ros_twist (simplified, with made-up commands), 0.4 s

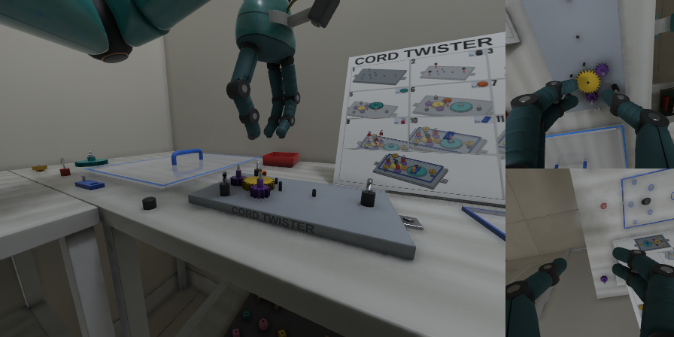R 479 -422 219, 0 0 -100, 14 99 -1, 57, tips 0 -38 145, 12 36 147, -12 36 147. L 406 150 107, 2 1 -100, -96 26 -2, 29, tips 0 24 146, 12 -23 147, -12 -22 147. Base. Head 28 12. Camera 168 44 102, 86 46 -21, 47 -88 0

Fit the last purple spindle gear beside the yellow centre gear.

right_twist: {linear: {x: 0.000, y: 0.000, z: 0.000}, angular: {x: 0.00, y: 0.00, z: 0.00}}
right_gripper: {position: 0.058}
right_thumb: {thumb_x: 0.000, thumb_y: 0.000, thumb_z: 0.000}
right_index: {index_x: 0.000, index_y: 0.000, index_z: 0.000}
right_middle: {middle_x: 0.000, middle_y: 0.000, middle_z: 0.000}
left_twist: {linear: {x: 0.000, y: 0.000, z: 0.000}, angular: {x: 0.00, y: 0.00, z: 0.00}}
left_gripper: {position: 0.028}
left_thumb: {thumb_x: 0.000, thumb_y: 0.000, thumb_z: 0.000}
left_index: {index_x: 0.000, index_y: 0.000, index_z: 0.000}
left_middle: {middle_x: 0.000, middle_y: 0.000, middle_z: 0.000}
cmd_vel: {linear: {x: 0.065, y: -0.156}, angular: {z: 0.000}}
head: {pan: 0.00, tilt: 0.00}
